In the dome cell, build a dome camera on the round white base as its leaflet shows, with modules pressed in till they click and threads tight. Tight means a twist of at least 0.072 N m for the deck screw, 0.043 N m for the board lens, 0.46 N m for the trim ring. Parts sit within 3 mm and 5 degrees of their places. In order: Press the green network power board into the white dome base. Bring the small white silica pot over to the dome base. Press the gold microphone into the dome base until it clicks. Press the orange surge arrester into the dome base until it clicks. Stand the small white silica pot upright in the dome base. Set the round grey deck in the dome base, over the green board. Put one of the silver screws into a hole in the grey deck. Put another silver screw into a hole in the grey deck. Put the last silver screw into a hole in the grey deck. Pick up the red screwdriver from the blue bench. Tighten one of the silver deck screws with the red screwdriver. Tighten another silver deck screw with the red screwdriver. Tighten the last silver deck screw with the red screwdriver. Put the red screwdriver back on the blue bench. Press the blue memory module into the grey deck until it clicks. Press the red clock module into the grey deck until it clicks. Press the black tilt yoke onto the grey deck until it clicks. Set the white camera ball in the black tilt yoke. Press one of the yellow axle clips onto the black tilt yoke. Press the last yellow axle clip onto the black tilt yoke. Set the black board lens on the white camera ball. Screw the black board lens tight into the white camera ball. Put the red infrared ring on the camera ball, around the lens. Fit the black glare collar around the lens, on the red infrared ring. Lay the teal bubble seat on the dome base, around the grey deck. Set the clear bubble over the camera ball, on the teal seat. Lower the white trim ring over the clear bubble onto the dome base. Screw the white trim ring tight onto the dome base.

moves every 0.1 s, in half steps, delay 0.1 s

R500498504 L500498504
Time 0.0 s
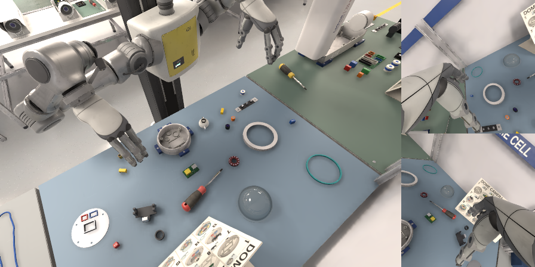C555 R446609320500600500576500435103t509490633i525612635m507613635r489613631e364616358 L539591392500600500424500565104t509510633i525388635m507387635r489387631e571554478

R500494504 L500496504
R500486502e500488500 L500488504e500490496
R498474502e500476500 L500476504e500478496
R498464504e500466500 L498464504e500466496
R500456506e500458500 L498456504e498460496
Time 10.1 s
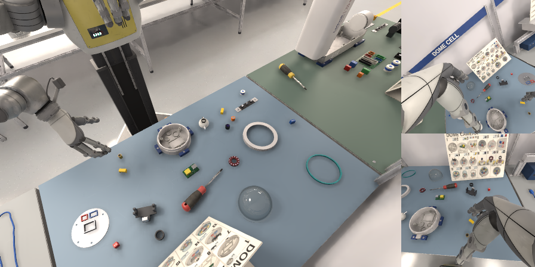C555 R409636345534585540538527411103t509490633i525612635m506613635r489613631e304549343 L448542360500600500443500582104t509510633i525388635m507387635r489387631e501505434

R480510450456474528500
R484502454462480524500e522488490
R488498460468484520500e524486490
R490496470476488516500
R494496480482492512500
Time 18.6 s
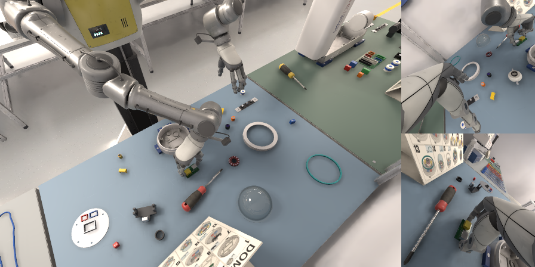C555 R484669330500600500421500438032t513516634i516582636m507547580r489543571e425587366 L523638413500600500443500582104t509510633i525388635m506387635r489387631e543552507

Rt500504500i500493499
Rt501515497i502484496m500500497r500500498
Rt502527495i503475493r500500497
Rt503530493i504472491m500500496r500500497
Rt502531493i503471491m500500497r500500497
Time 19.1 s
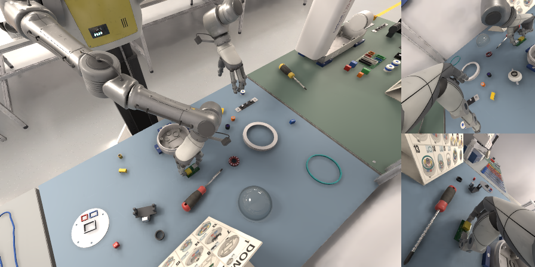C555 R484669330500600500421500438029t513517634i517578635m507547578r489543570e425587366 L523638413500600500443500582104t509510633i525388635m507387635r489387631e543552507

Rt502530493m500500497r500500497
Rt502530493m500500497r500500497
Rt503531492m500500497r500501497
Rt502531492m500500497r500501497
R496496502t502530493i505471491m500500497r500501497
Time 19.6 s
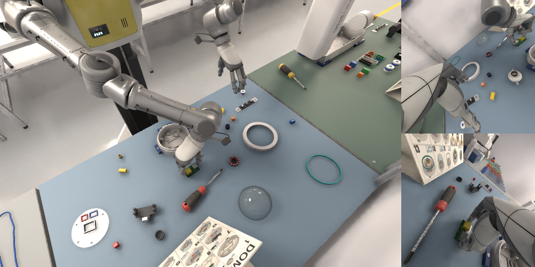C555 R484669330500600500421500438028t513518634i515578635m507547573r489544565e425587366 L523638413500600500443500582104t509510633i525388635m507387635r489387631e543552507

R496488502t502529493m500500497r500501497
R494476502t502529493m500501497
R494456504t502530493r500501498
R490438512t502530493m500501498r500501499
R480428534500502500500t502530493
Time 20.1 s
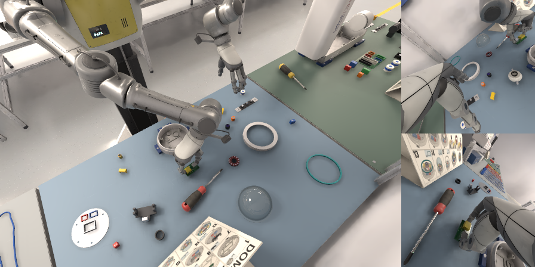C555 R483663331500600500421500438028t513518634i516578635m507548568r489546560e422582361 L523638413500600500443500582104t509510633i525388635m507387635r489387631e543551507

R466428560t502530493r500501500
R454448584502504502500t502530493e474452466
R448474598502506502500t502530493e488444482
R448496596t502530493e502452496
R456506584502504502500t502530493e508466504
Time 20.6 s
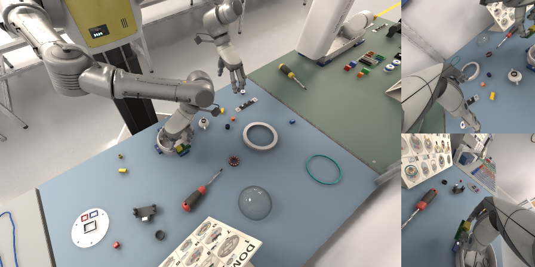C555 R474651350501600499420500440029t513518634i516578635m507548567r489547560e416569352 L523638413500600500443500582104t509510633i525388635m506387635r489387631e543551507

R464516564504504504500t501530493e510486508
R472520546504504502500t501530493e510500508
R484518526t501530493
R492516514t501530493
Rt501530493
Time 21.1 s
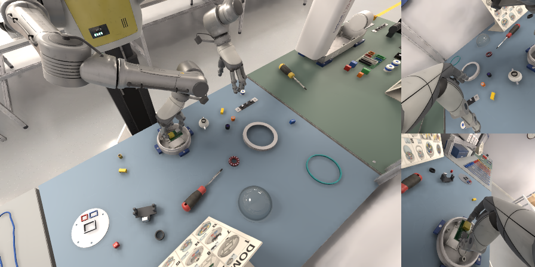C555 R467654362501600499418500442029t513518634i516578635m507548567r489547560e417567353 L523638413500600500443500582104t509510633i525388635m507387635r489387631e543552507

R496502502t501530493
Rt501530492
Rt501530492
Rt501530493
Rt501530493
R498502500t501530493
R498518498500502500500t501530493
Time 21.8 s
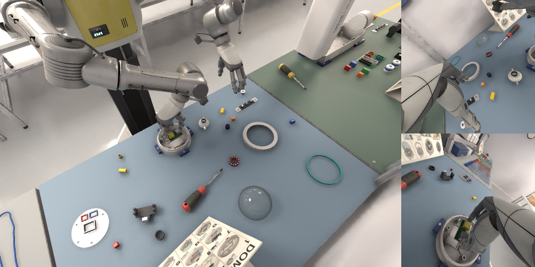C555 R467656363500600500418500442029t513518634i516578635m507548567r489547560e417568353 L523638413500600500443500582104t509510633i525388635m506387635r489387631e543552507

R498534498498504498500t501530493
R496542498t501530493
R498540500t501530493
R498530500t501530493
R496518500t501530493
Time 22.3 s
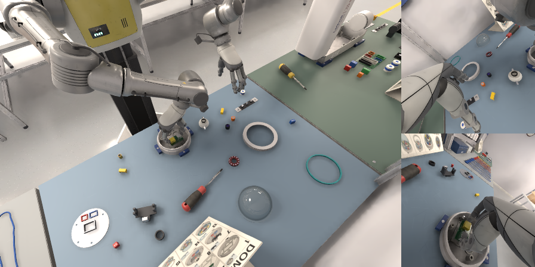C555 R467664362501600499417500444029t513518634i516578635m507548567r489547560e418573355 L523638413500600500443500582104t509510633i525388635m506387635r489387631e543552507

R496512500t501530493
R496510502t501530493
Rt501530493
Rt501530493
Rt501530493
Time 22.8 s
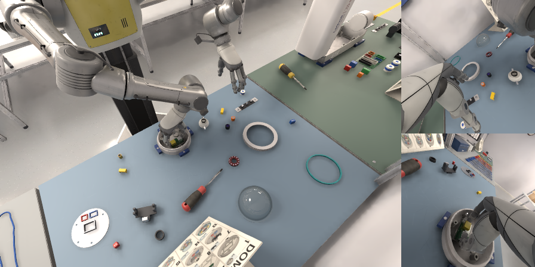C555 R467668362501600499417500444029t513518634i516578635m507548567r489547560e418576355 L523638413500600500443500582104t509510633i525388635m507387635r489387631e543552507

R498500500t501530493
Rt500530493
Rt500530493
Rt501535491i505466489
R498504500t502538488i506463486
R498510500t502539488i505462486
R496514502t502539488
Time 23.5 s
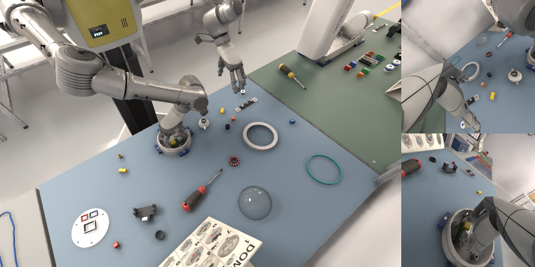C555 R467668362501600499417500444028t513518634i515578635m507548567r489547560e418576355 L523638414500600500443500582104t509510633i525388635m507387635r489387631e543552507

R496516502t502539488i507462486
R496518502t502538488
R496520500t504538488i507462485
Rt504538489
Rt504539489
R498518502t504539489
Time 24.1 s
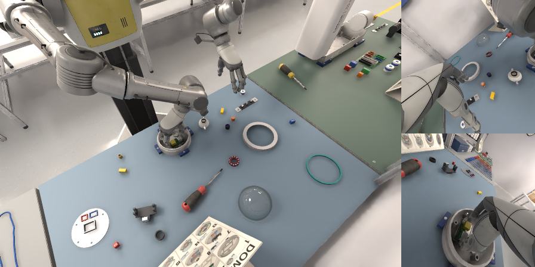C555 R467668362501600499417500444028t513518634i515577635m507548567r489547560e419576356 L523638414500600500443500582104t509510633i525388635m506387635r489387631e543552506

Rt504539489i507463486
Rt504539489
R498510502t504539489
R498502502t504539489
R498498502t504539489
R498492502t504539489
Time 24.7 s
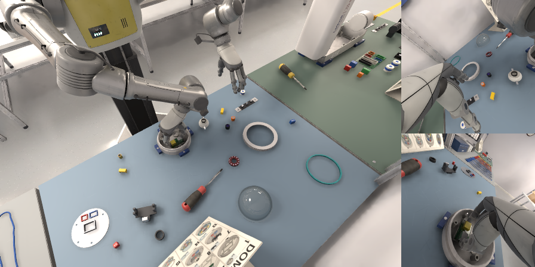C555 R467668362501600499417500444028t513518634i515577635m507548567r489547560e419576356 L523638413500600500443500582104t509510633i525388635m507387635r489387631e543552506

Rt504539489
Rt504539489
Rt504539489
Rt504539489
Rt504539489
Rt504539489
Rt503530493i505471491
R500498504t501510499i502490498
R502500504t500499500i500501500
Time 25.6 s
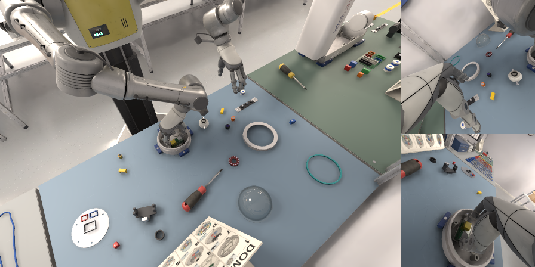C555 R467668362501600499417500444029t513518634i515577635m507548567r489547560e418576355 L523638413500600500443500582104t509510633i525388635m507387635r489387631e543552507

R500500504
Rt500498500
Ri500499500
Rt500497500i500501500
Rt499495500i500505500m500499504r500499503
Rt500497500i501507500m500499506r500499505
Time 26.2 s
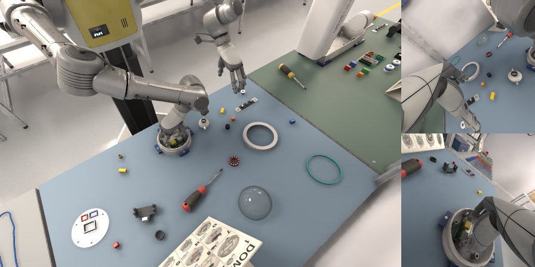C555 R468668362501600499417500444033t513516634i515582636m507548567r489547560e419576356 L523638413500600500443500582104t509510633i525388635m507387635r489387631e543552507

Rt500499500m500500508r500499506
Rt500501500i500502500m500500507r500499506
Rt500502500m500500506r500499505
Ri500499500r500498504
Rm500500502
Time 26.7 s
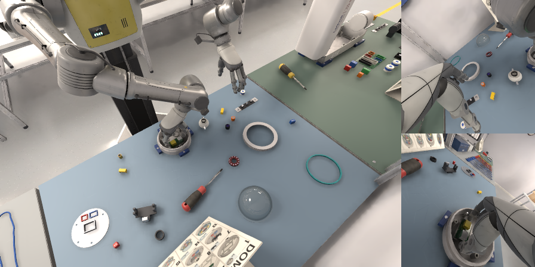C555 R468668363501600499417500444038t513513634i516588635m507547578r489545568e419576356 L523638413500600500443500582104t509510633i525388635m507387635r489387631e543552507

Rm500500501r500499502
Rm500500501r500500501
Li499500500m500505500r500501500
Li496500500m499530495r499519501
Li493500500m499557473r499551488
Li493500500m500556455r500566456
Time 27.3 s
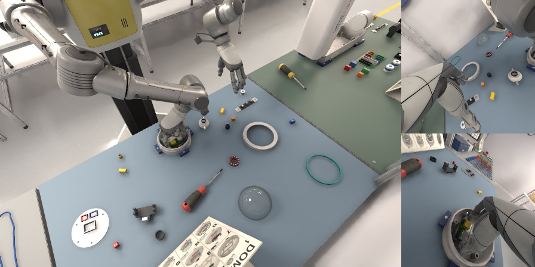C555 R468668363501600499417500444036t513514634i516587636m507547580r489543571e419576356 L523638413500600500443500582097t509510633i522387635m506407633r488398632e543552507

Lm501533453r501548446
Lm500511471r502519458
Lm501502489
Lm500500496r501501493
Lr500499495
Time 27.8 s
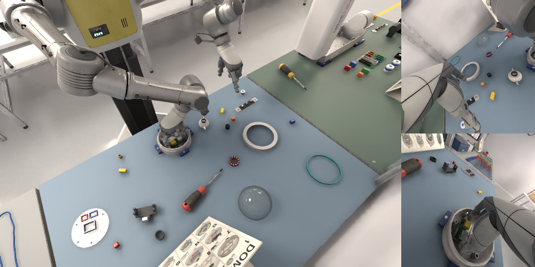C555 R468668363501600499417500444036t513514634i516587636m507547580r489543571e419576356 L523638413500600500443500582074t509510633i517388634m506453582r489458576e543552507

Lm500500499
hold
hold
R498486500 L506508512500492500500t500497500i499505501
R496470500 L518518526500484500500t501494501i500509502
R494452500500498500500 L534530544500474500500t502491501i500512501
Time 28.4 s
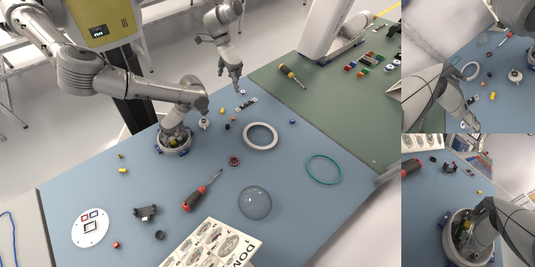C555 R468668362501600499417500444036t513514634i516587636m507547580r489543571e419576356 L523639414500600500441500581072t509509633i516389634m506453580r489457572e543552507

R486440496500492500500 L544540556500468500500t502490500i500512500e496506526
R466444484500480500500 L550544564500464498500t502489500i500511500
R444456472500466500500 L550546564500462498500t502490500i500510500
R428466464502454502500 L544542558500464498500t502490500i500510500
R422470462502450502500 L540536550500470498500t502490500i500510500
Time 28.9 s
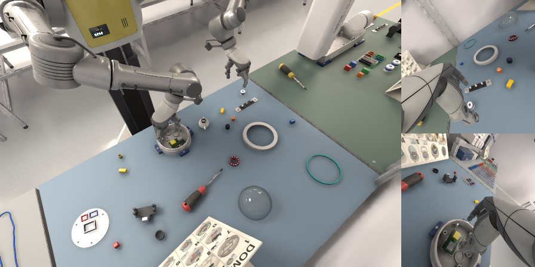C555 R462655359502600499426501432036t513514634i516587636m507547580r489543571e412564349 L535650428499600500421500561048t511494634i516407636m506453580r489457572e541554515

R418476460500448502500 L532528540502476498500t502490500i500511500
R418478460500448502500 L524522532502480500500t502490500i500511500
R418480460500448502500 L514514522500486500500t502491500i500505500
R418478462500448502500 L508506514t501493500i500504500
R418480462500448502500 L502502506500498498500t499499500i500507499m500500499r500500499
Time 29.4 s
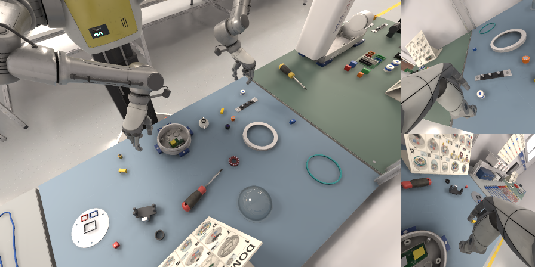C555 R441649349501600500466501406036t513514634i516587636m507547580r489543571e390549337 L544657438499600500410499543025t514479634i517423636m507453580r489457572e540556518

R418478460500450500500 Lt500486497i502521495m500500497r500500497
R418480460500450500500 Lt500500501i499500500m500500501r499500500
R418480460500448500500 Lt500498500i500498500m500500501r500500501
R420480462500448500500 Lt499504501i498488502
R422480464500452500500
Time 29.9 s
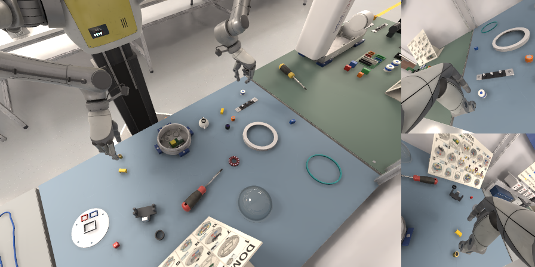C555 R420644338500600500514500401036t513514634i516587636m507547580r489543571e358537332 L544658439500600500409500542016t515473634i517430635m507453580r489457571e540556519

R430482468500456500500e382470524 Lt500501500
R438484472500462500500 Li500499500
R450486476500470500500
R462488482500476500500
R474494488500484500500
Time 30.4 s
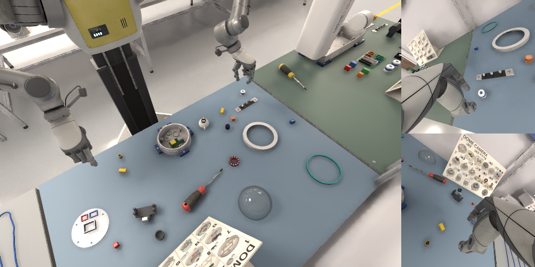C555 R403640330500600500550500413036t513514634i516587636m507547580r489543571e328530338 L544658439500600500409500542019t515474634i516425635m507453580r489457571e540556519

R484496492500490500500e472504508
hold
R496498500 L498498502
hold
hold
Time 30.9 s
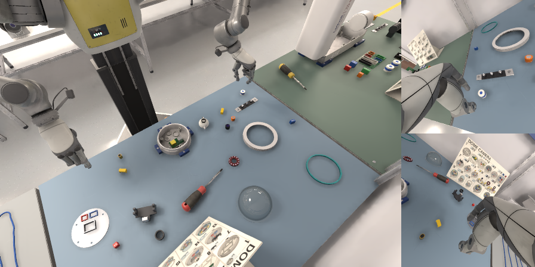C555 R400639328500600500557500418036t513514634i516587636m507547580r489543571e320530341 L544658439500600500409500542019t515474634i516425635m507453580r489457571e540556519

hold
hold
L500498502
R500500502
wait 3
L500514484
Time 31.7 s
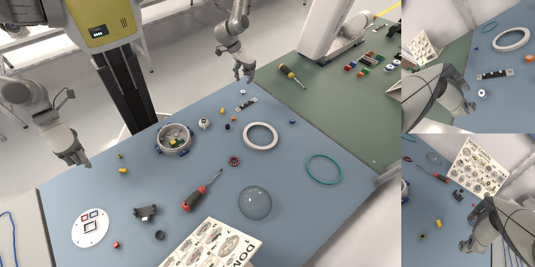C555 R400639328500600500557500418036t513514634i516587636m507547580r489543571e321530341 L544658439500600500409500542019t515474634i516425635m507453580r489457571e540556519

L502530468500498500500
L502542468
L502544480
L500536492e506522474
L496524500
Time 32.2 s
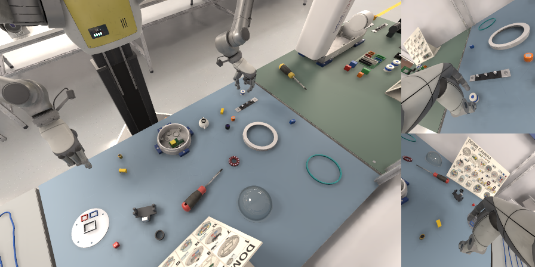C555 R400639328500600500557500418036t513514634i516587636m507547580r489543571e321530341 L545667433499600500409499541019t515474634i516425635m507453580r489457571e543563512

hold
L498502502
hold
hold
Lt500499500
Lt501496500i500503500
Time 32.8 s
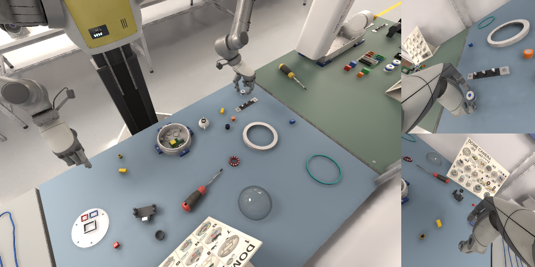C555 R400639328500600500557500418036t513514634i516587636m507547580r489543571e320530341 L545669433500600500409500542019t515474634i516425635m507453580r489457571e543565510

hold
Lt501496500i500503500
Lt501497500i500504500
Lt501497500
Li500504500
Lt501497500i500504500
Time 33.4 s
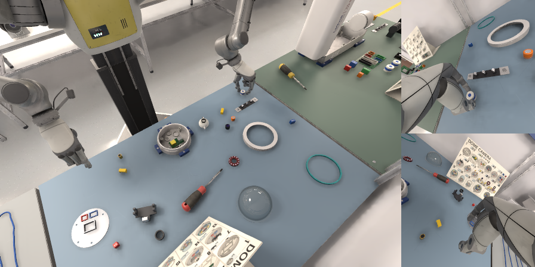C555 R400639328500600500557500418036t513514634i516587636m507547580r489543571e320530341 L545669433500600500409500542011t515468634i517429635m507453580r489457571e543565510

Li500504500
Lt500497500i499499500
Lt500497499i500504499r500500499
Lt500492497i501509497m500500497r500500497
Lt501488496i503515495
Lt500488497i502513496m500500496r500500497
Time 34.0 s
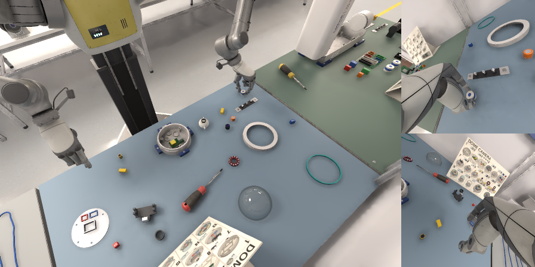C555 R400639328500600500557500418036t513514634i516587636m507547580r489543571e320530341 L545669433500600500409500542007t516466634i516432635m507453579r489456570e543565510

Lt501488497m500500497r500500497
Lt500488497m500500497r500500497
Lt501488496m500500497r500500497
L498496502t501488496m500500497r500499497
L498488502t501488496m500500497r500499497
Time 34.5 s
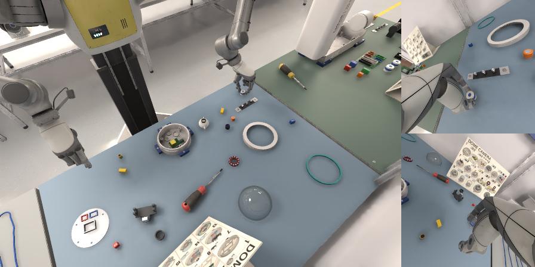C555 R400639328500600500557500418036t513514634i516587636m507547580r489543571e320530341 L545669433500600500409500542007t516466634i517433635m507453574r489456565e543565510

L498478500t501488497m500500497r500499497
L496460498t500488497m500500497
L490442494t500488497m500500497r500499498
L468434478500498500500t500488496m500499498
L444436460t500488496m500499498r500499499
